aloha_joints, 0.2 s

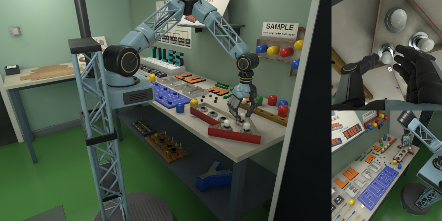R joints -22 58 -55 112 66 49 123, 631 -204 83, 0 -1 -100, -97 25 0, 42, tips 0 -34 176, 30 31 178, 0 31 179, -30 31 178. Torso joints 700. Camera -162 -1074 630, 34 84 -42, 92 -39 -4
[-0.375, 1.012, -0.958, 1.958, 1.147, 0.855, 2.154, 0.27, 0.000, -0.034, 0.176, 0.030, 0.031, 0.178, 0.000, 0.031, 0.179, -0.030, 0.031, 0.178, 0.700]

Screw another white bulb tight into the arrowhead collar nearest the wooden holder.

[-0.336, 0.965, -0.894, 1.963, 1.092, 0.797, 1.791, 0.27, 0.000, -0.034, 0.176, 0.030, 0.031, 0.178, 0.000, 0.031, 0.179, -0.030, 0.031, 0.178, 0.700]
